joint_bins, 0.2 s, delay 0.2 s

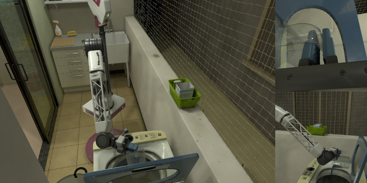R joints 44 3 46 84 112 68 -47, 773 -508 1058, 97 26 0, 0 0 100, 9. Camera 1186 -1083 1955, -46 68 -58, 83 56 -1

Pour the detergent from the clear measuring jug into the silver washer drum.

128 121 135 132 136 139 101 18
